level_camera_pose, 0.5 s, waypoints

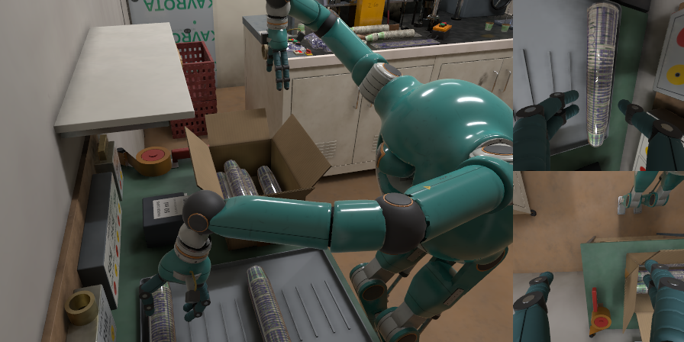R 57 444 1186, 0 100 2, 25 2 -97, 126, tips 0 -75 146, 12 74 147, -12 74 147. L -166 636 480, -34 94 -9, -91 -35 -23, 56, tips 0 37 145, 12 -36 146, -12 -36 147. Base. Camera 727, 0 56 83, 100 0 0
R514611546500600502525502403126t500500500i500500500m500500500 L459659370466594491409465477056t500500500i500500500m500500500 B500500500

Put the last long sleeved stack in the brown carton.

L452673369466594491409465476055
